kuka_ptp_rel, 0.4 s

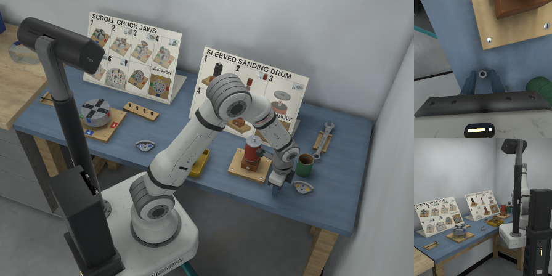R joints 11 30 120 0 30 -129, 503 -86 879, 0 0 -100, 89 47 0, 30. Torso joints 506. Base. Camera -233 -716 2203, 37 55 -75, 84 -55 1

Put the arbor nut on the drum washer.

PTP_REL {A1 0.03, A2 0.51, A3 -0.04, A4 0.00, A5 -0.44, A6 -0.03}
